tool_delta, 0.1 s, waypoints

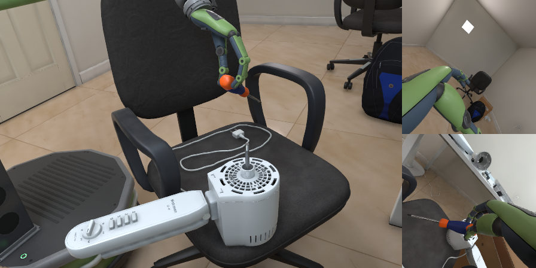R 16 277 694, -10 95 -28, 76 -11 -64, 25, tips 14 47 145, 26 86 145, 7 88 147. L -294 -27 1282, 96 27 -11, -15 12 -98, 118, tips 15 27 141, 23 -110 144, 6 -110 144. Camera 987, -5 52 86, 100 10 0

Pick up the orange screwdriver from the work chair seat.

R543471583507539531485t507539486i498480498m500480496 L499500500500500500500
